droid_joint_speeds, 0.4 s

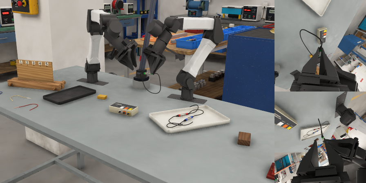R joints 49 25 66 57 53 -15, 287 107 194, -18 71 -68, -93 10 35, 24. L joints 35 -36 124 58 92 -73, 277 207 181, 48 -29 -83, 81 -20 55, 9. Camera 1588 839 564, -83 -45 -31, -48 88 1

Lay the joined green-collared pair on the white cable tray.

[-0.21, -0.39, 0.34, 0.16, -0.11, -0.26, 0.68, -1.18, 0.15, -0.37, 0.32, -0.43, -0.15, 1.00]
